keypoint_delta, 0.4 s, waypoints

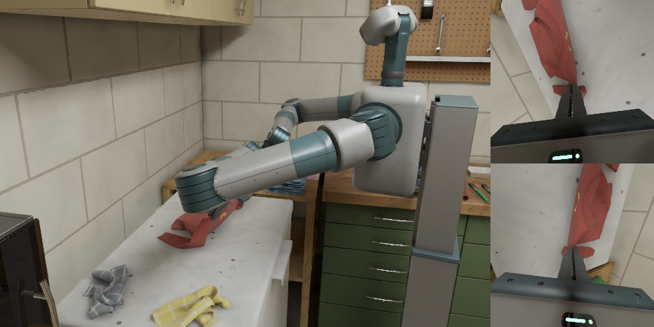R -5 567 1442, -49 85 21, -80 -53 27, 4. L -101 567 1225, -48 85 22, 75 53 -41, 4. Base. Camera 665, 0 30 95, 100 -1 0

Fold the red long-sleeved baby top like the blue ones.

R545542481486493504495496503 L545542480487491506494494500 B500500500
